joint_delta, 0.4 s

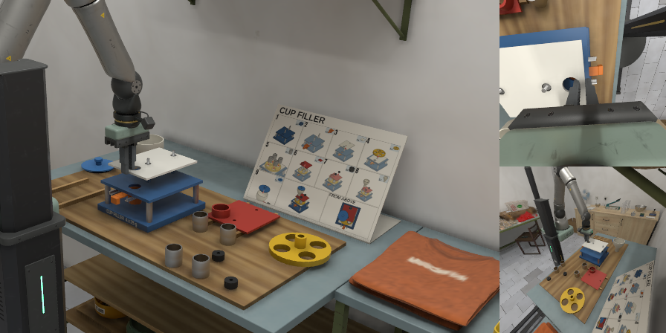R joints 110 22 12 130 -10 28 -90, -21 -376 959, 0 0 -100, -1 100 0, 10. Torso joints 594. Base. Camera -1266 688 1590, 58 -73 -35, -77 -64 5

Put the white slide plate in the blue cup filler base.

R483544480505482449516490 B500500500
